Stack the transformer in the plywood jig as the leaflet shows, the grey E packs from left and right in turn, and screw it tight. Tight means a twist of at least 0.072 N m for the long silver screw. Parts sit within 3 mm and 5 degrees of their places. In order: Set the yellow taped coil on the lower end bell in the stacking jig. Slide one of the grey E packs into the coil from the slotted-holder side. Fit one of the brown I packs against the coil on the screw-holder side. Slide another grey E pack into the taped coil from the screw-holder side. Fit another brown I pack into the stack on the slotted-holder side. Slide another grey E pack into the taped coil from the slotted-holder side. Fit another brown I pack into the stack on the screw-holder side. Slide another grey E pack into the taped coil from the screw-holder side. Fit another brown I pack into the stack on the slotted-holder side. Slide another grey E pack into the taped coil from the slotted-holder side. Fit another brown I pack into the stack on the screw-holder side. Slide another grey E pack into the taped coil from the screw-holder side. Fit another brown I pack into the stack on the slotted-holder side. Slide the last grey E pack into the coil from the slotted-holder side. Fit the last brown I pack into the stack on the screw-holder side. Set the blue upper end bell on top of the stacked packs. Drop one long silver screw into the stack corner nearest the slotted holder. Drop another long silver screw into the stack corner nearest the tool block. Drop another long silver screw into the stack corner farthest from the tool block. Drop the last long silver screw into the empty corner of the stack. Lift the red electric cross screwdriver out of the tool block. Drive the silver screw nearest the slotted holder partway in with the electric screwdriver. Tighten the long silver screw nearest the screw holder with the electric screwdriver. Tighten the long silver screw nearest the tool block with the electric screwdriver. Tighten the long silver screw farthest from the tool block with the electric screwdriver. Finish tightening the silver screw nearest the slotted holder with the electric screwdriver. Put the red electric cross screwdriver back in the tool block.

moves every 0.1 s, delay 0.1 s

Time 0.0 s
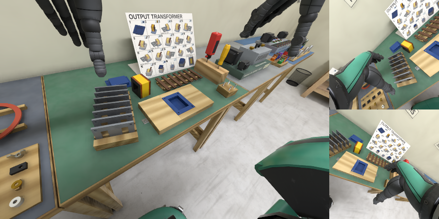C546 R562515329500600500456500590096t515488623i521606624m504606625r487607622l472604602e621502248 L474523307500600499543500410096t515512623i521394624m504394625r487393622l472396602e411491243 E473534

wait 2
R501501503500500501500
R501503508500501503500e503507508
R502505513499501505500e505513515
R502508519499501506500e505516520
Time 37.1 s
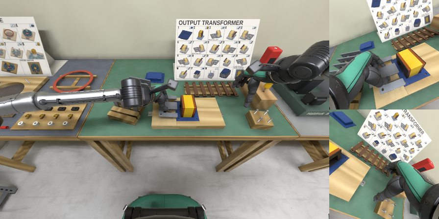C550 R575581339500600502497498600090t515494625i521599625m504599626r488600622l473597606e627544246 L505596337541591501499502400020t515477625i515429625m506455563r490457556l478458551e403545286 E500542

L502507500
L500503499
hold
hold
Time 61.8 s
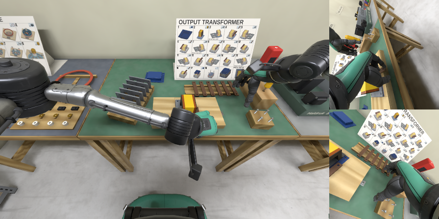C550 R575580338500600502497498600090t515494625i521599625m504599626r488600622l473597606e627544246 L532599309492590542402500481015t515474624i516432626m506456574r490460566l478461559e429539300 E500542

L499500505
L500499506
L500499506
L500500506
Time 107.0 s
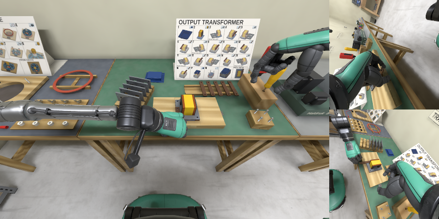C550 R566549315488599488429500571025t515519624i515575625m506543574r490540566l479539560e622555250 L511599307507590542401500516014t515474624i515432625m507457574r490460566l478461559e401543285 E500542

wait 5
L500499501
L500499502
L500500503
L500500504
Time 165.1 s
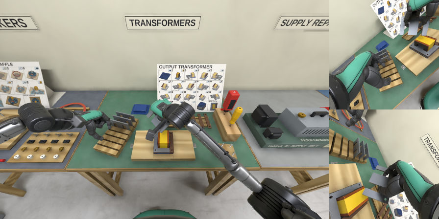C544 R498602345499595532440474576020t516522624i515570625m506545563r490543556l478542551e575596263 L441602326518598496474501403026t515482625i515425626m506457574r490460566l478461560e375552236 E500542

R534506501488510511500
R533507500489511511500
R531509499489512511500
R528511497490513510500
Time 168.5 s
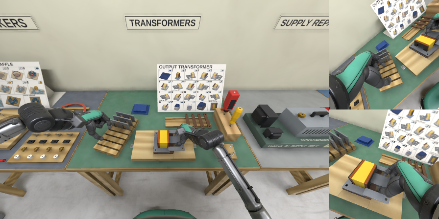C544 R515629333457590502501498600020t515523624i515570625m506545563r490543556l478542551e573604234 L441602326518598496474501403026t515482625i515425626m506457574r490460566l478461560e375552236 E500542

R495499500
R495499500t502516496i502484496
R495498500t502515496
R494498500i502485497
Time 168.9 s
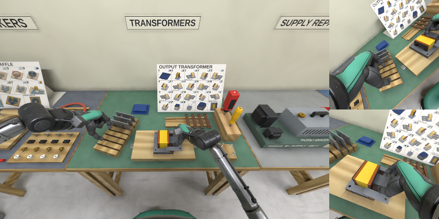C544 R513629333457590502501498600020t516523624i515570625m506545563r490543556l478542551e572604235 L441602326518598496474501403026t515482625i515425626m506457574r490460566l478461560e375552236 E500542

R494499500t501514497
R495499499
R496499499i502486496
R496499500t501513497
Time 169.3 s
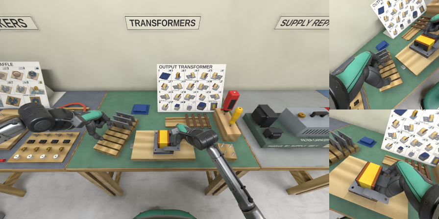C544 R511629333457590502501498600020t515523624i515570626m506545563r490543556l478542551e570605235 L441602326518598496474501403026t515482625i515425626m506457574r490460566l478461560e375552236 E500542

Ri502487497
R499499500t502515497i502486497
Rt502518496i503483496
hold
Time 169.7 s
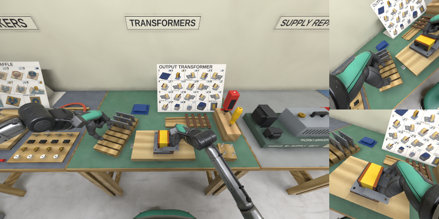C544 R510629333457590502501498600020t516523624i515570626m506545563r490543556l478542551e570605235 L441602326518598496474501403026t515482625i515425626m506457574r490460566l478461560e375552236 E500542

Rt501516497i502484496
Rt501515497
R500500500t500508498i500492498
Rt500500499i501500500
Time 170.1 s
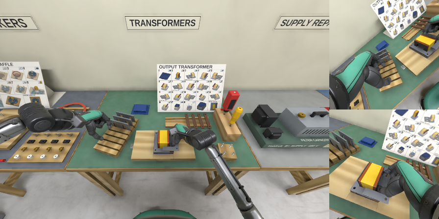C544 R510629333457590502501498600020t515523624i515570626m506545563r490543556l478542551e570605235 L441602326518598496474501403026t515482625i515425626m506457574r490460566l478461560e375552236 E500542

Rt500499500i501501500
Rt500498500i501501500
Rt500498500i500502500
Rt500497500i500503500
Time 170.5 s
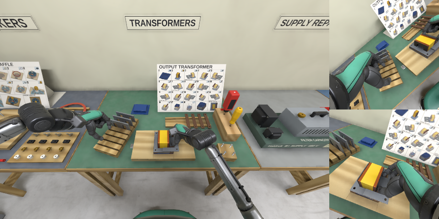C544 R510629334457590502501498600023t515521624i516572626m506545563r490543556l478542551e570605235 L441602326518598496474501403026t515482625i515425626m506457574r490460566l478461560e375552236 E500542

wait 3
Rt500499500
R500499500t500498500
R500497500
R502495499t500499500m500500502r500499501l500499501
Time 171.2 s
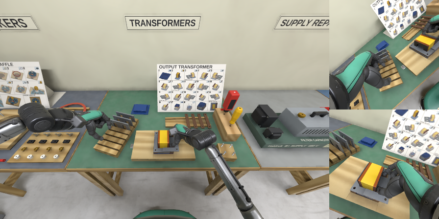C544 R510629333457590502501498600027t515518624i516575626m506545563r490543556l478542551e570605235 L441602326518598496474501403026t515482625i515425626m506457574r490460566l478461560e375552236 E500542

R505494497500498499500t500501500m500499505r500499502l500499504
R510495493500496499500i499500500m500500506r500498506l500499503
R516496490500494500500m500500506r500499504l501498505
R520500488500493500500m500500506l500500503
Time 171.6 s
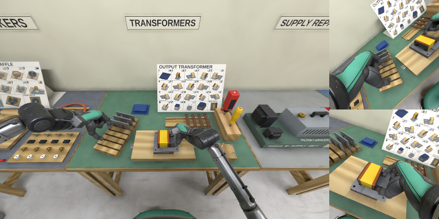C544 R513627331458591500497498600026t516518624i516575626m506544568r490541560l478540554e575604234 L441602326518598496474501403026t515482625i515425626m506457574r490460566l478461560e375552236 E500542

R522503489500494499500m500499505r500498503l500500503
R519506492500495499500r500498503l500500502
R514508495500497500500r500499503
R508508498l501500501
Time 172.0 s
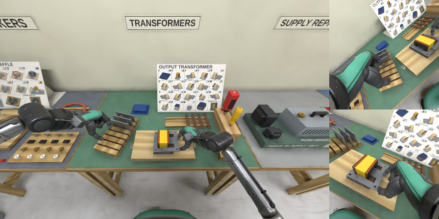C544 R521628327459591497488498599025t516519624i515575626m506543574r490539563l478540558e583601230 L441602326518598496474501403026t515482625i515425626m506457574r490460566l478461560e375552236 E500542

R503506500r500501501l501500501
R500503500r500501501
Rr500501501
Rr500500501
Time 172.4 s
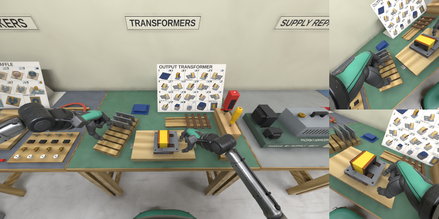C544 R522631327459591497488498599025t516519624i515575626m506543574r490540565l479539559e583601230 L441602326518598496474501403026t515482625i515425626m506457574r490460566l478461560e375552236 E500542

R500500500
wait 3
R498500500
R497500500
R496500500
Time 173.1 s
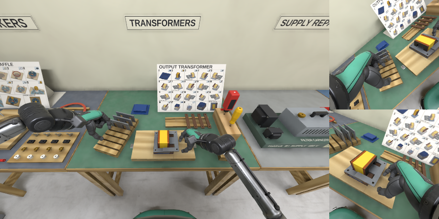C544 R522631327459591497488498599025t516519624i515575626m506543574r490540566l479539559e583601230 L441602326518598496474501403026t515482625i515425626m506457574r490460566l478461560e375552236 E500542

R495499500
R495499500499499500500
R494500500
R494500500
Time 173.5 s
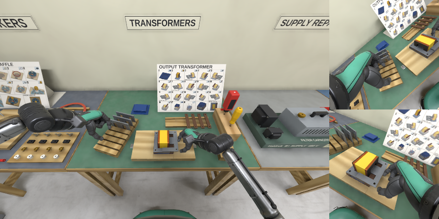C544 R520631327459591496487499599025t516519624i515575626m506543574r490540566l479539559e581602231 L441602326518598496474501403026t515482625i515425626m506457574r490460566l478461560e375552236 E500542

R494500500
R494499500
R494500500
R494500500
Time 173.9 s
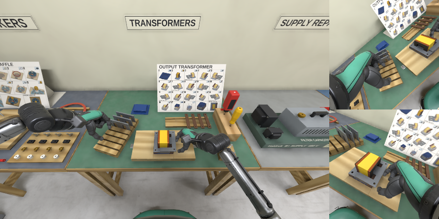C544 R517631327459591496487499599025t516519624i515575626m506543574r490540566l479539559e580602232 L441602326518598496474501403026t515482625i515425626m506457574r490460566l478461560e375552236 E500542

R494500500i500500499
R495500500
R496500500
R497499500i500501500
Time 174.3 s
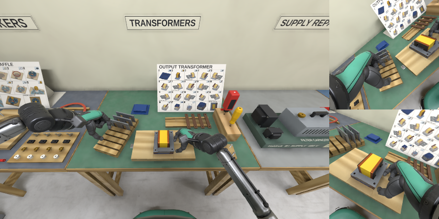C544 R515631327459591496487499599025t516519624i515575625m506543574r490540566l479539559e578603232 L441602326518598496474501403026t515482625i515425626m506457574r490460566l478461560e375552236 E500542

R497499500
hold
R499500499i500501501
hold
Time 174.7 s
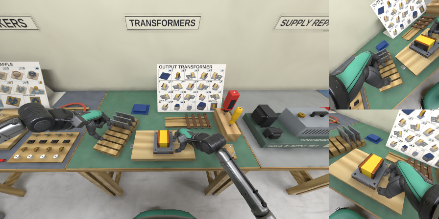C544 R514631327459591496488499599026t516519624i515575625m506543574r490540566l479539559e578603232 L441602326518598496474501403026t515482625i515425626m506457574r490460566l478461560e375552236 E500542

hold
Ri501500500
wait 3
R500499500t499504500i500495500
R502498500
R505494500i500495500
